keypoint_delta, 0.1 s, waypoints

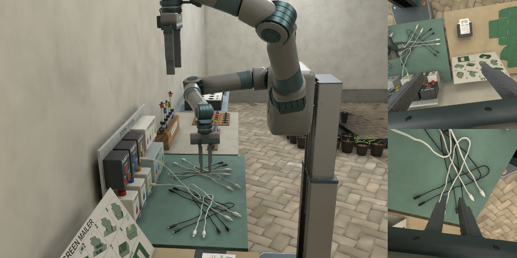R 33 685 1501, 0 97 -23, 100 0 1, 25. L -68 175 1174, 0 100 0, -10 0 -99, 128. Base. Camera 887, -1 31 95, 100 3 0

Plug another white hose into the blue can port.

R541548477520500488516500514 L500500500500500500500500500 B500500500
